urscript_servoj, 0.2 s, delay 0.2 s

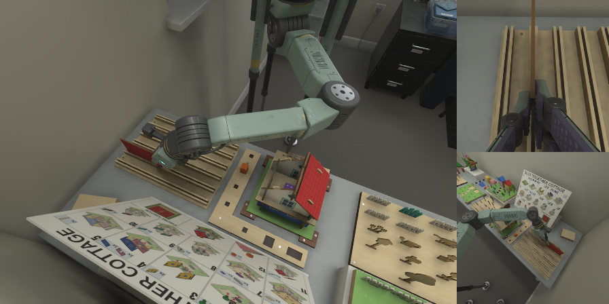R joints -41 88 83 91 66 69 44, 779 -187 63, 0 -62 -79, -100 0 0, 3. Torso joints 607. Base. Camera 1004 153 621, -50 -24 -83, -43 90 -1
servoj([-0.7222, 1.5355, 1.4445, 1.5844, 1.1527, 1.1997, 0.7695])
rq_move(248)
set_torso([0.607])
set_base([0.000, 0.000, 0.0000])

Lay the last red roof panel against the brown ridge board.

servoj([-0.8062, 1.5443, 1.4112, 1.6582, 1.1162, 1.1468, 0.5960])
rq_move(255)
